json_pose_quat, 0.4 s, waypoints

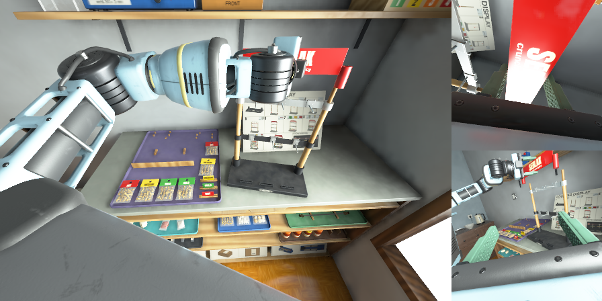R 362 -366 293, 40 90 18, 91 -40 -1, 101. L 613 35 474, 99 -13 -9, 10 5 99, 59. Base. Head 21 42. Camera 111 29 585, 69 26 -67, 35 -94 0
{"right": {"position": [0.362, -0.366, 0.293], "rotation": [0.422, -0.536, -0.347, -0.644], "gripper": 0.101}, "left": {"position": [0.613, 0.035, 0.474], "rotation": [0.521, 0.540, 0.502, 0.429], "gripper": 0.059}, "base": [0.000, 0.000, 0.000], "head": [0.362, 0.734]}

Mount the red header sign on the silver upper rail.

{"right": {"position": [0.362, -0.366, 0.294]}, "left": {"position": [0.644, 0.032, 0.472], "rotation": [0.538, 0.542, 0.458, 0.455], "gripper": 0.050}, "base": [0.000, 0.000, 0.001]}
